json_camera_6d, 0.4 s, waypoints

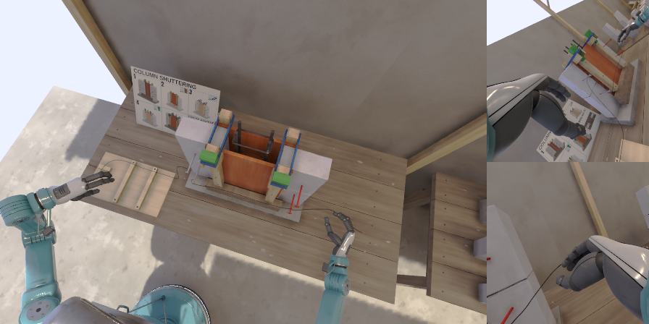R 329 207 967, -38 -75 54, 83 -53 -16, 21, tips 15 28 125, 20 64 125, 4 66 125. L -465 76 860, 40 -7 91, -76 54 37, 66, tips 15 -6 125, 21 -87 126, 4 -87 126. Base. Camera 1203, 2 -36 -93
{"right": {"position": [0.329, 0.207, 0.967], "rotation": [-0.403, -0.392, -0.827, 0.834, -0.529, -0.157], "gripper": 0.021, "thumb": [0.015, 0.028, 0.125], "index": [0.020, 0.064, 0.125], "middle": [0.004, 0.066, 0.125]}, "left": {"position": [-0.465, 0.076, 0.860], "rotation": [0.520, 0.839, -0.158, -0.756, 0.539, 0.372], "gripper": 0.066, "thumb": [0.015, -0.006, 0.125], "index": [0.021, -0.087, 0.126], "middle": [0.004, -0.087, 0.126]}, "base": [0.000, 0.000, 0.000]}

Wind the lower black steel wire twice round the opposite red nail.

{"right": {"position": [0.364, 0.210, 0.960], "rotation": [-0.209, -0.425, -0.881, 0.858, -0.512, 0.043], "gripper": 0.026, "thumb": [0.015, 0.028, 0.125], "index": [0.021, 0.076, 0.127], "middle": [0.004, 0.064, 0.125]}, "left": {"position": [-0.464, 0.077, 0.859], "rotation": [0.520, 0.840, -0.158, -0.756, 0.538, 0.372], "gripper": 0.066, "thumb": [0.015, -0.005, 0.125], "index": [0.021, -0.087, 0.126], "middle": [0.005, -0.087, 0.126]}, "base": [0.000, 0.000, 0.001]}
